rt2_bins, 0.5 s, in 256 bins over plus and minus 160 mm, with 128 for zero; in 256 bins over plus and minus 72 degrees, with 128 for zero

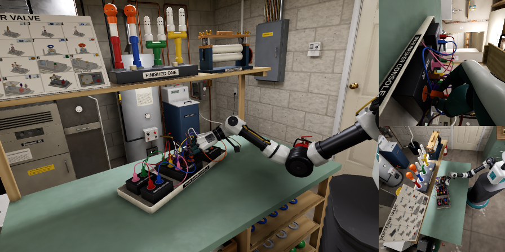R 706 -171 91, 76 0 -65, 16 97 19, 2, tips 15 34 124, 16 57 125, 6 45 63, -10 42 56, -22 42 51. Base. Camera 264 633 547, 46 -82 -32, -88 -47 -6

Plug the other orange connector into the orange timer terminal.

0 128 128 125 128 128 128 254 128 128 128 128 128 128 128 128 128 128 128 128 128 128 128 128 128 128
